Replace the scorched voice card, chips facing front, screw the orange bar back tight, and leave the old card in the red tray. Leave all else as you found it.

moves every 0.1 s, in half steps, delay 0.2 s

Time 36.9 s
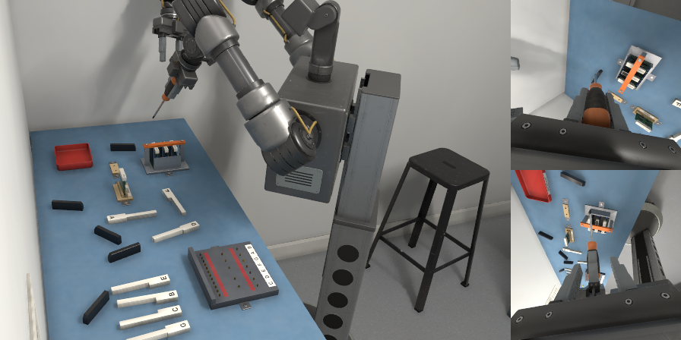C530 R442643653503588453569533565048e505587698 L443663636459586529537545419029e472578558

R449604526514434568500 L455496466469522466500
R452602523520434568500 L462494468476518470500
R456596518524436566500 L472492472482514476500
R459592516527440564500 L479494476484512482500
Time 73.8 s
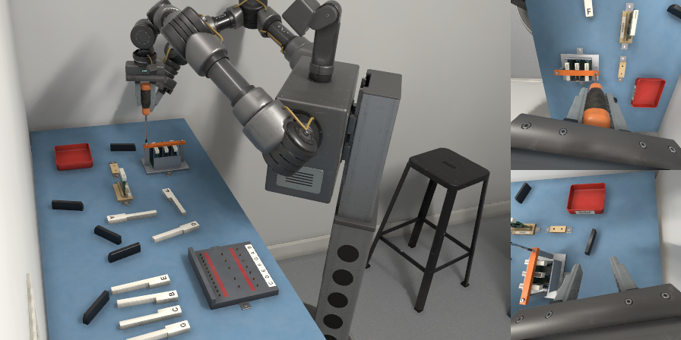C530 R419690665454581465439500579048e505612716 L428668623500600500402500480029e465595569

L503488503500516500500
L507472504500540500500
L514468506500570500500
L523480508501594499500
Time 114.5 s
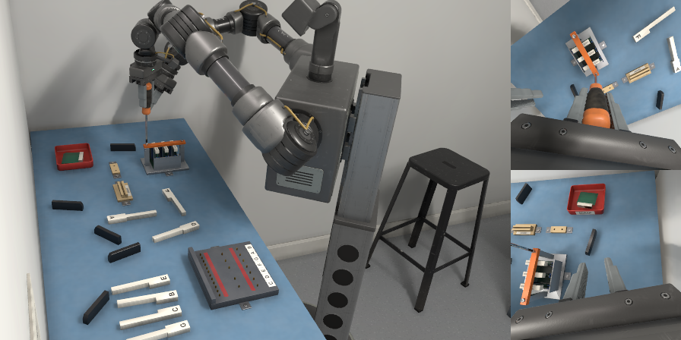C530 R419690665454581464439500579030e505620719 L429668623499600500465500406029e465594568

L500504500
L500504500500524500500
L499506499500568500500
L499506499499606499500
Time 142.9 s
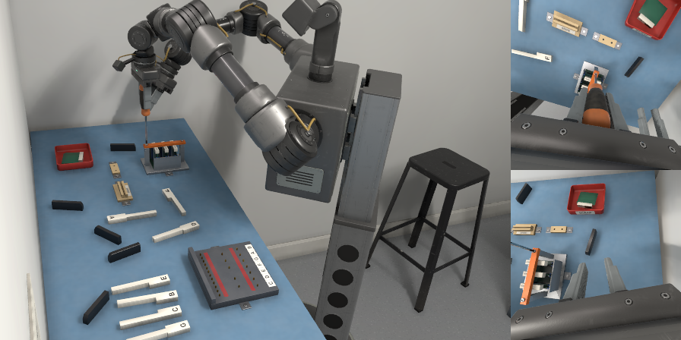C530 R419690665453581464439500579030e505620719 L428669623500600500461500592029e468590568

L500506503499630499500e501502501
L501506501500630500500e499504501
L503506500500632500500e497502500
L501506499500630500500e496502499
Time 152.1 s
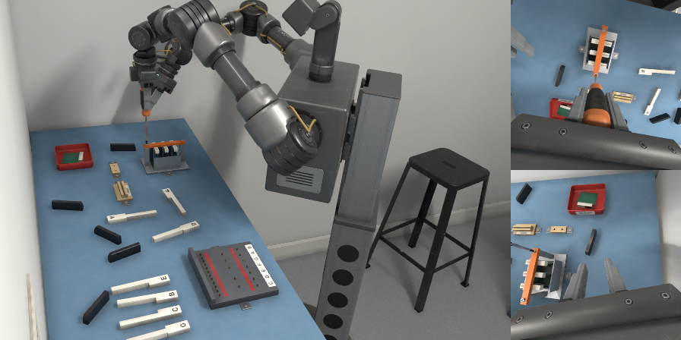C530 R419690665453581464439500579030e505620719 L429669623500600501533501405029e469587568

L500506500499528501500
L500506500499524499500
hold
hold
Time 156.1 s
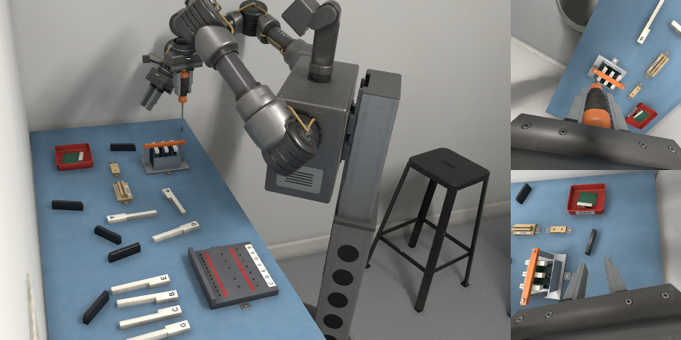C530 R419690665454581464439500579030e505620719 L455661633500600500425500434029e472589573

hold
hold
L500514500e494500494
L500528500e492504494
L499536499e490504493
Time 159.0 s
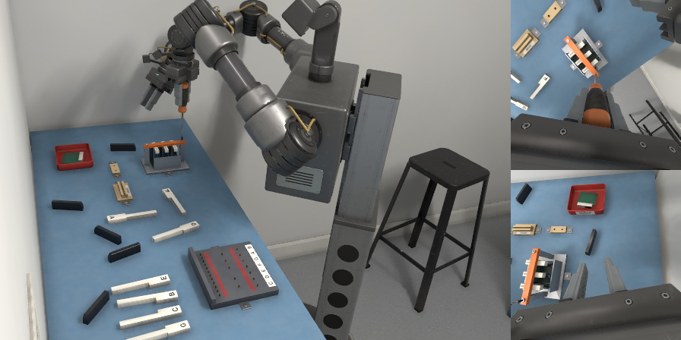C530 R419690665454581464439500579030e505620719 L455669634500600500558500581029e472589572

L501504499500622500500e497500497
L501504499500622500500e496502499
L501504499500622500500e500500500
L501504499500622500500e500500500
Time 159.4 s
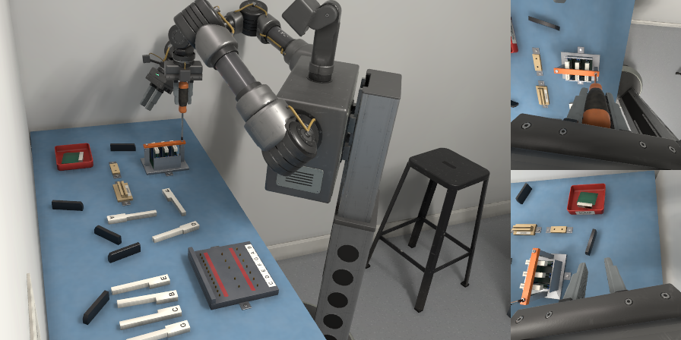C530 R419690665454581464439500579030e505620719 L455669634500600500599500514029e472589572

L501504499499622499500e500500500
L501504499499620499500e503498500
L500504497499622499500e503496500
L500504497500618500500e503498500
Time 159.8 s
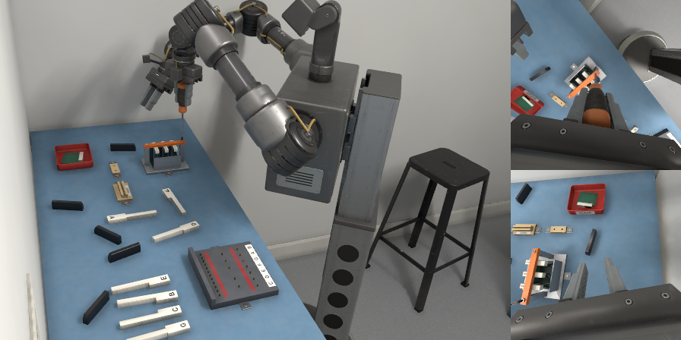C530 R419690665454581464439500579030e505620719 L455669634500600500577500437029e472588572

L500504497500594500500
L499504499500568500500e501500501
L500504500499552499500
L500504500497548500500e499506504
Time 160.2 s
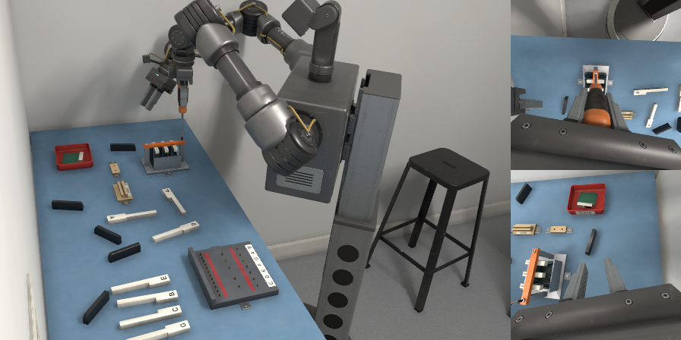C530 R419690665454581464439500579030e505620719 L455669634500600501514501401029e473587571

L501504499499544501500
L501504499500532500500
hold
hold
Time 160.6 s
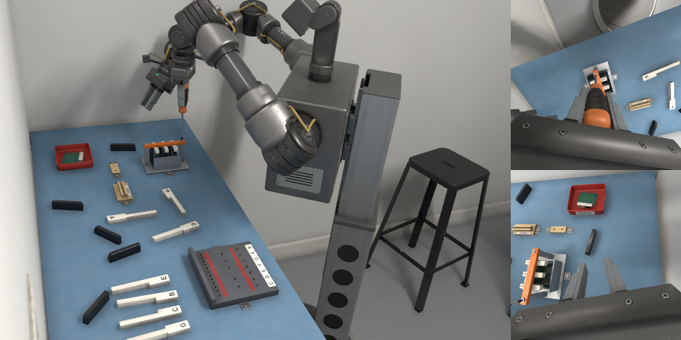C530 R419690665454581464439500579030e505620719 L455669634500600500481500402029e473587571

L500504500
hold
hold
L500502500
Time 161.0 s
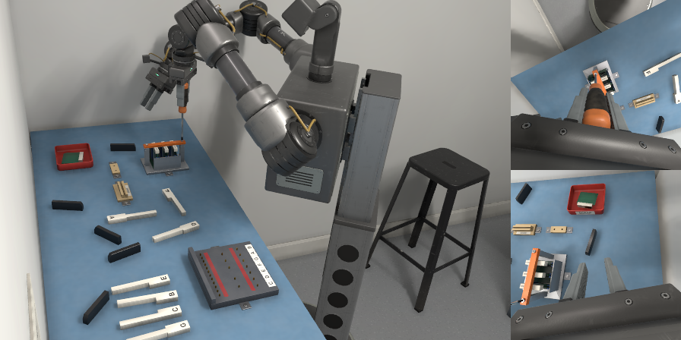C530 R419690665454581464439500579030e505620719 L455669634500600501475501403029e472587571

hold
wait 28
L501492499499490501500
L500484500499472501500
L500484500500438500500
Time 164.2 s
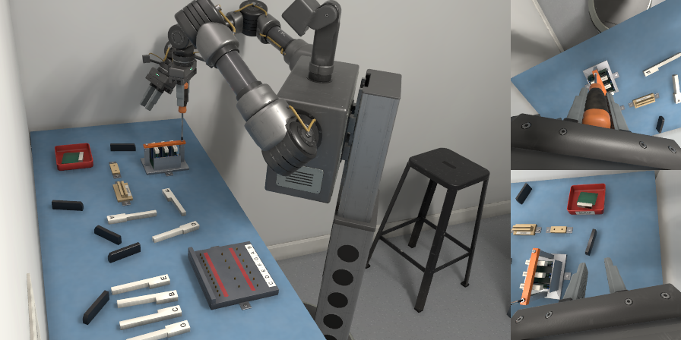C530 R419690665454581464439500579030e505620719 L455669634500600500475500403029e473587571

L501492501500408500500
L500498500500392500500e492514503
L500500500500386500500
L501498501500388500500e497504500
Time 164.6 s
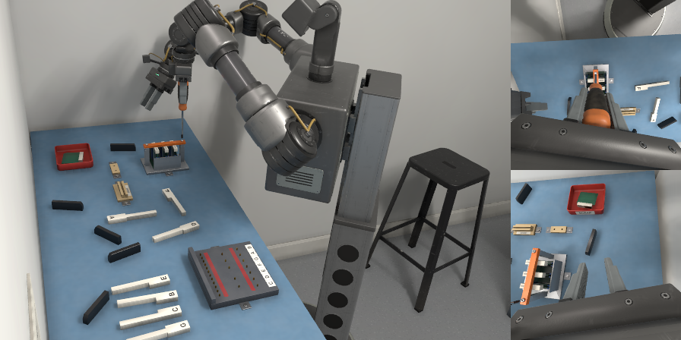C530 R419690665454581464439500579030e505620719 L455667634500600500521500402029e472588572

L500498500500388500500e501498501
L500498500500386500500e504496501
L500500500500384500500e500500500
L499500501500384500500e500500500
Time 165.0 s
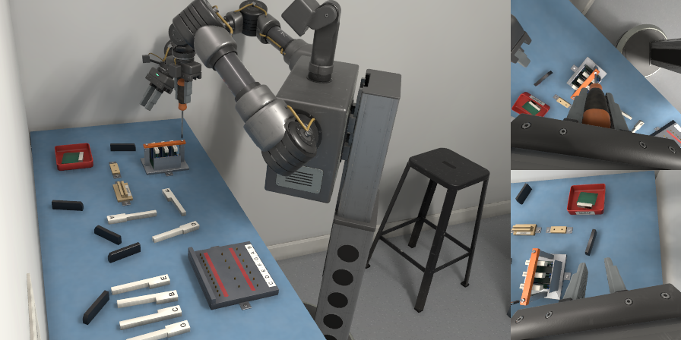C530 R419690665454581464439500579030e505620719 L455667634500600500583500444029e472589572

L497500500500386500500e500500500
L499500499500386500500e500500500
L499498499500388500500e500500500
L500498500499386501500e501500499
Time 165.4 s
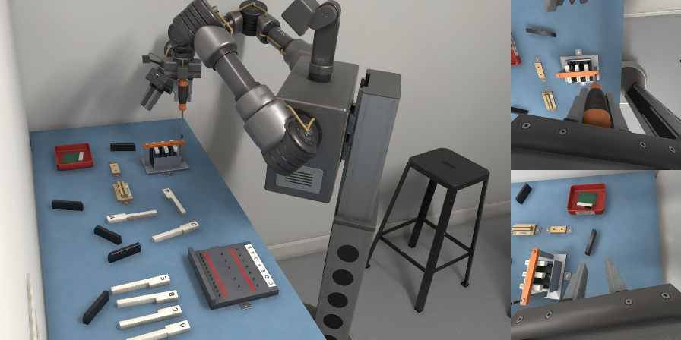C530 R419690665454581464439500579030e505620719 L455667634500600500598500519029e472589573

L500498500499386501500e504498501
L500500500500386500500e500498500
L499502499500394500500
L499512499500428500500e490510499
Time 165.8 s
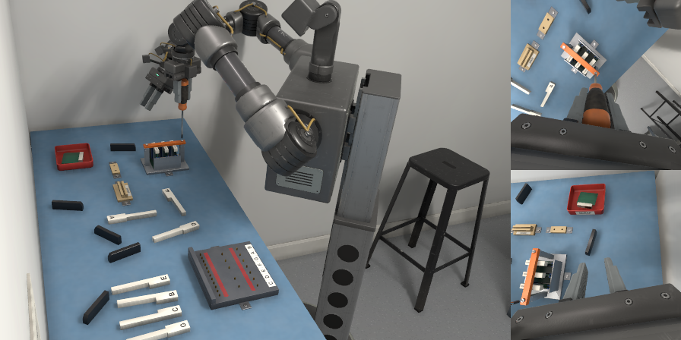C530 R419690665454581464439500579030e505620719 L455667634500600500557500582029e472589573

L500522497
L501518499500494500500
hold
L500506500
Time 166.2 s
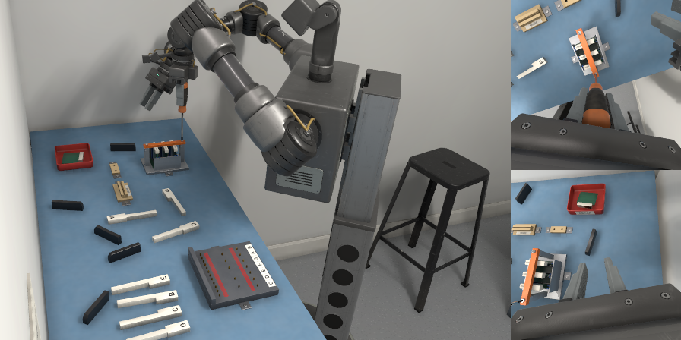C530 R419690665454581464439500579030e505620719 L455670634500600500519500598029e470591573

hold
hold
L500506500500526500500
L500506500500552500500
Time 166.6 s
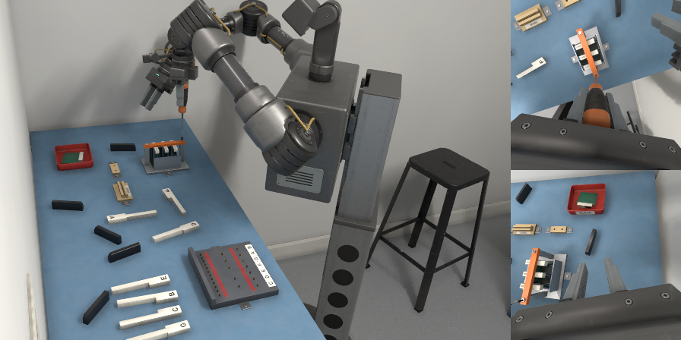C530 R419690665454581464439500579030e505620719 L455670634500600500519500598029e470591572

L501506501500566500500
L501506501499568501500
L501506501499570501500e504498501
L500506500500570500500
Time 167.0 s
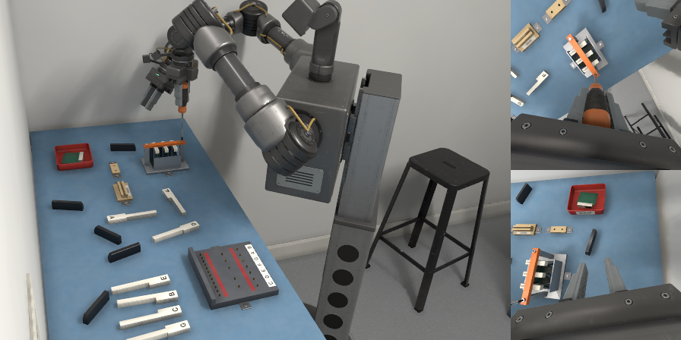C530 R419690665454581464439500579030e505620719 L455670634500600500548500588029e471590572

L500506500500556500500
L500506500500540500500e497504500
L501506499500530500500
L500506500500528500500
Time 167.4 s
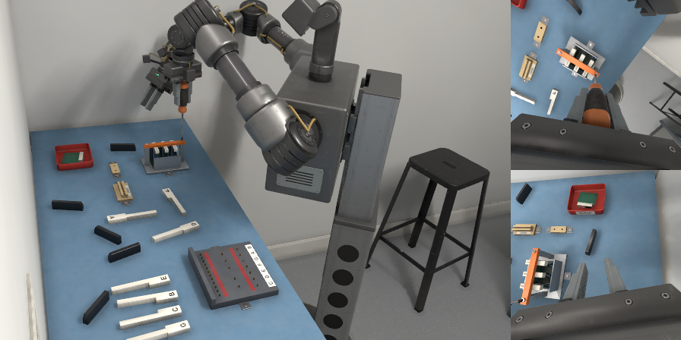C530 R419690665454581464439500579030e505620719 L455670634500600500577500564029e472588572

L500506500500528500500
L500506500500530500500
L500506500499530501500
L500506500499528501500
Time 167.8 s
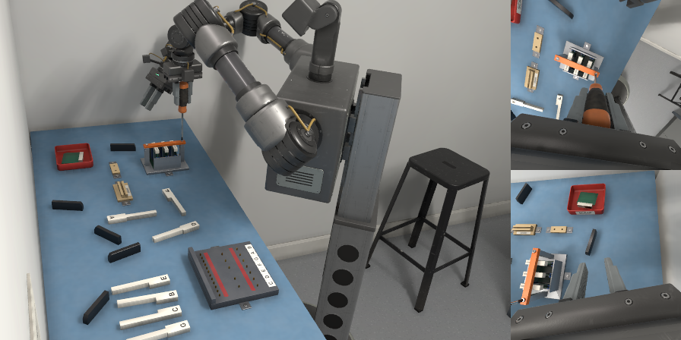C530 R419690665454581464439500579030e505620719 L455670634500600500586500551029e472589572

L500506500499528501500e497508503
L500506500500528500500
L500506500500530500500
L500506500500530500500
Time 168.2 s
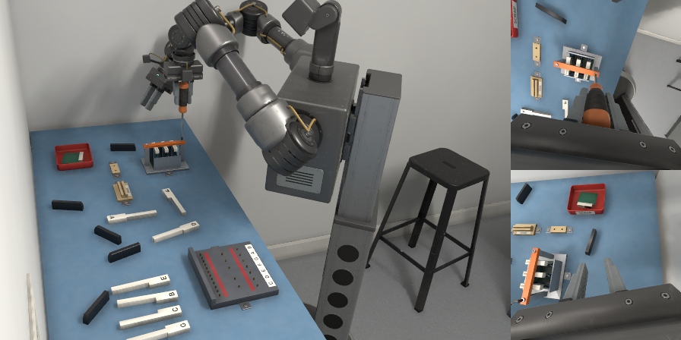C530 R419690665453581464439500579030e505620719 L455670634500600500592500538029e472588572

L501506499500530500500
L500506500500528500500
L500506500500530500500
L500506500499530501500e499506504
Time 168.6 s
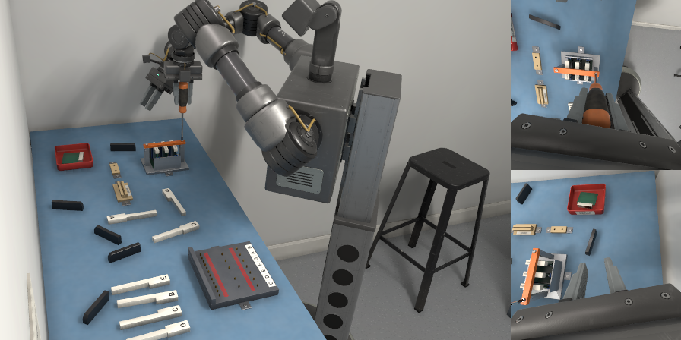C530 R419690665453581464439500579030e505620719 L455670634500600501597500524029e472588572

L500506500499530501500
L500506500500530500500e492510503
L500506500500530500500
L501506499500530500500
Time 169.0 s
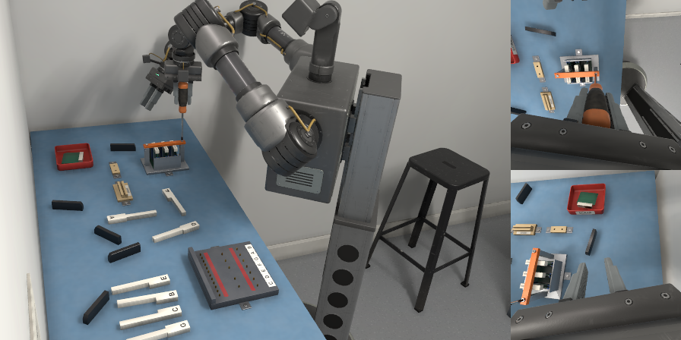C530 R419690665454581464439500579030e505620719 L455670634500600500600500509029e472589572

L499500499500494500500
hold
hold
L500500500
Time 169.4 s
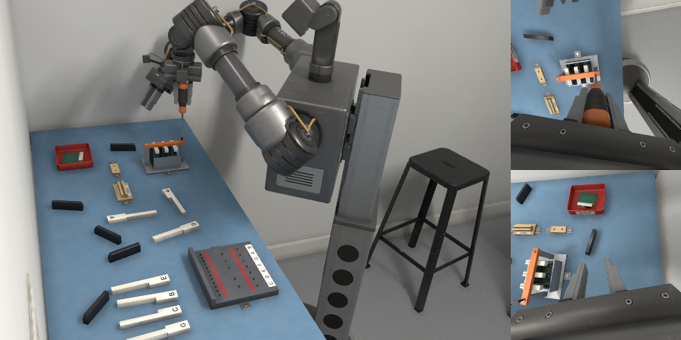C530 R419690665454581464439500579030e505620719 L455670634500600501600500505029e471589572

hold
R507488496494508492518 L500482500500504503500
R517470489484522479500 L497450503503510506500
R528448480474538463500 L493440504509528517500e514466477
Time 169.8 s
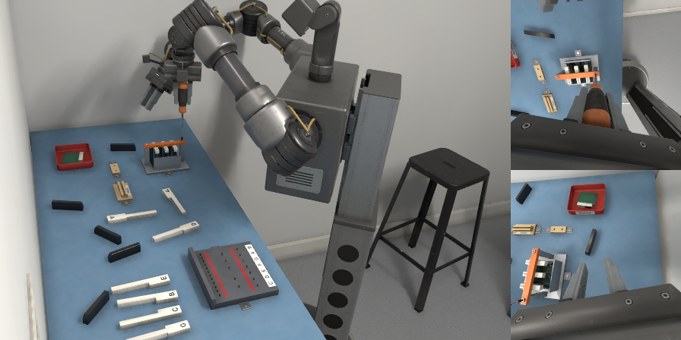C530 R419690665454581464440501580030e505620719 L455669634500600500600500506029e471589572

R541432473470550451500 L489460506516552530500e500466458
R545422469469556443500 L484488507516570541500
R544420467470560439500 L480502509514576548500
R545420469473564436500 L480506511509574551500
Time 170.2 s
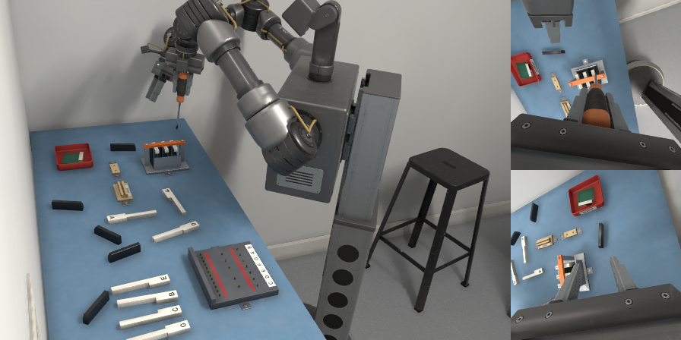C530 R425679661465585460467528590048e505615717 L453661635487599509597515482029e473584568

R548418472479566434500 L483506511506570551500
R549416470483566432500 L486504509500560548500
R549416467486564432500e490434451 L489502506499548544500
R547426462490562434500e497426446 L490502504497538537500
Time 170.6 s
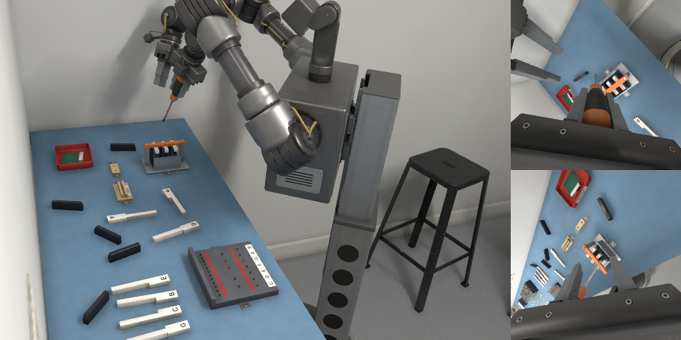C530 R434663655485589456523546586048e504607712 L449662637463589527567546441029e474578561

R547442459496562436500e498434448 L493502504497528528500
R540480455500548449500e491472466 L494500503499518518500
R525528455500526472500e484512493
R513560459500508489500
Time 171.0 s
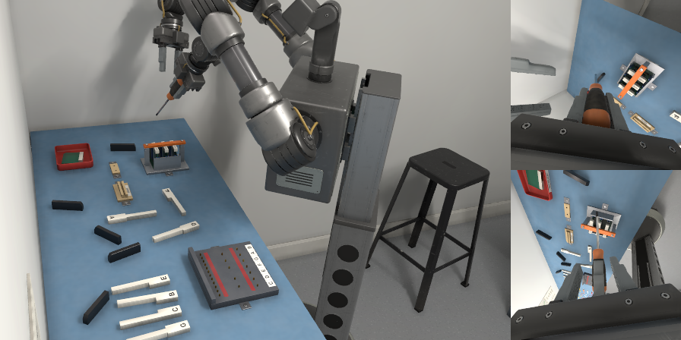C530 R443650648504588453572530562048e503595702 L448663638451579536539557428029e476576561

R506564466
R504550473
R504538479
R504524484500500500460
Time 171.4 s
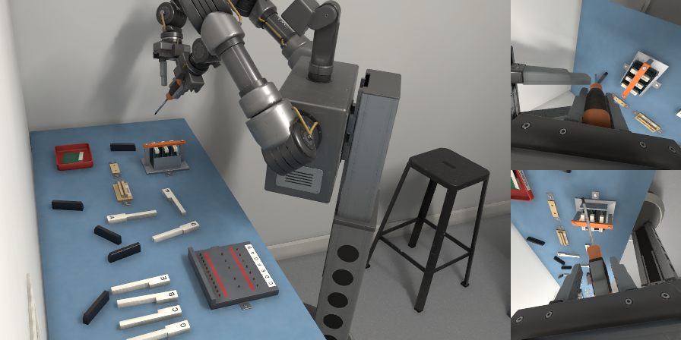C530 R446660640508588453579523557048e499599702 L447663639450578537536558427029e476576561

R501512493500500500460
R500504497499500501460
R500500500499500501463
hold
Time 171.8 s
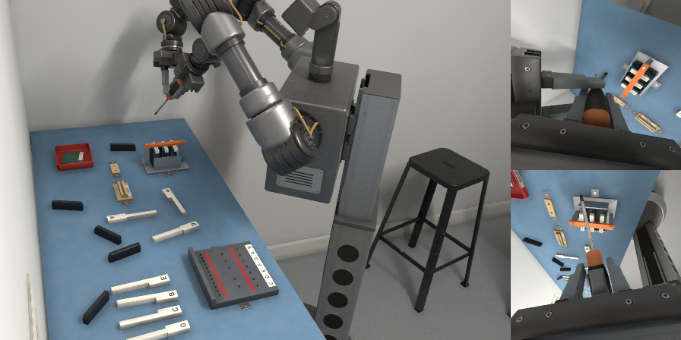C530 R447664638508588453579523557031e497603703 L447663638450578537536558427029e476576561

hold
hold
hold
hold
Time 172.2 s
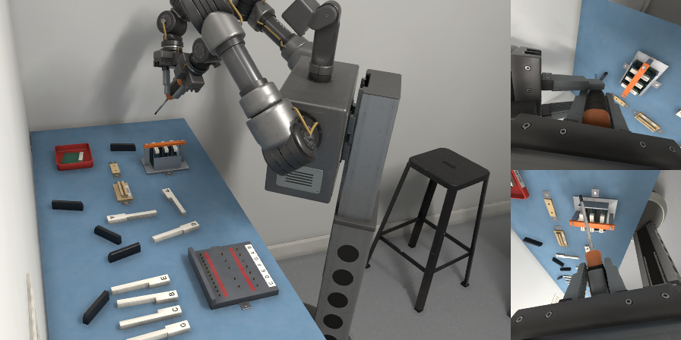C530 R447664638508588453579523557029e497603703 L447663638449578536536558427029e477576561

L501500501500500500519
hold
hold
hold
hold
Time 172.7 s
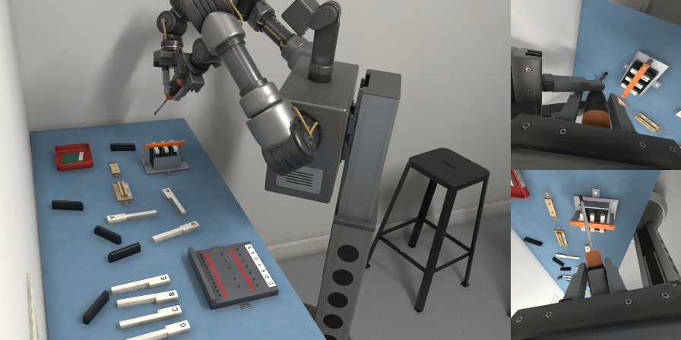C530 R447664638508588452579524557029e497603703 L447663639449578536536558427048e477576561

hold
L510486493
L524464482
L540438469
L549422462
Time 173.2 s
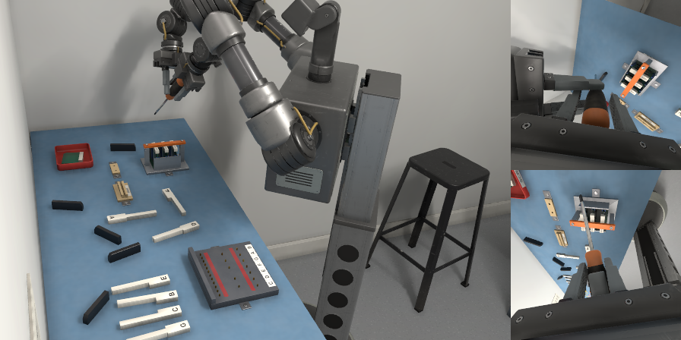C530 R446665638508588452579524557029e497603703 L448661638450578536536558427048e477575561

R499506510503492508500 L554418460
R490520530507478524500 L549426465e547452450
R483534554511460540500 L540438472e542460457
R478546571514448551500 L532450479
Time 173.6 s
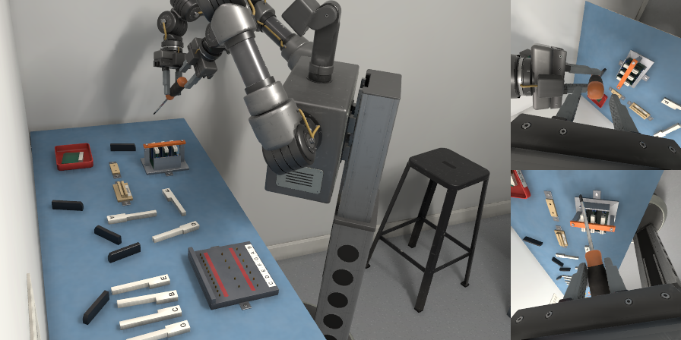C530 R446665639506588454576526560029e498603703 L458646631449578537536558427048e484566552

R473552578520440557500 L523464486
R472554582526434559500 L511482491
R472554585531432557500
R472558585537432554500
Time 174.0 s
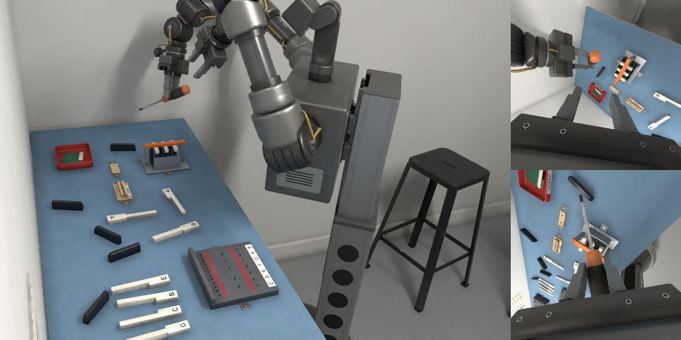C530 R442675652490592463538538584029e503604709 L464637627449578537536558427048e491560545

R473568581538436549500e524520530
R476584572538442544500e516532527
R480598559534452534500e506546525
R487606541525466523500e494556520
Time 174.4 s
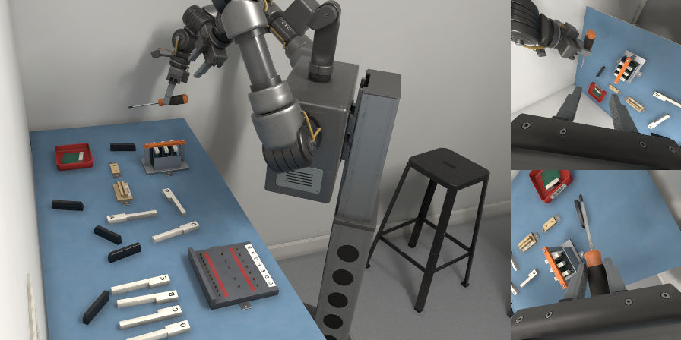C530 R436687669470593477485519597029e508607715 L464637626449578536536558427048e491559544

R492604525516480513500
R497596511507490507500e489568514
R500580503e489570511
R501568499
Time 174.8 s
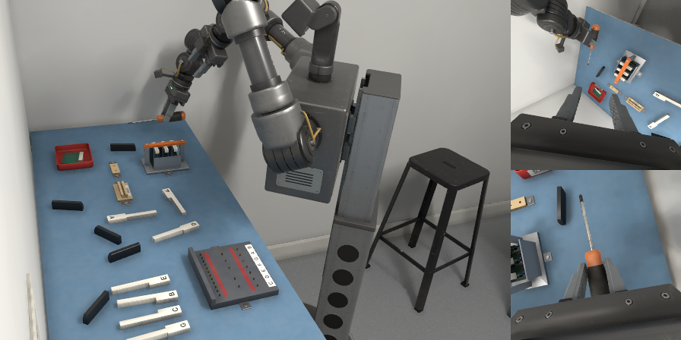C530 R434707676462591484463501593029e507617719 L464637627449578536536558427048e491559544

R500550500
R501538499
R500524500
hold
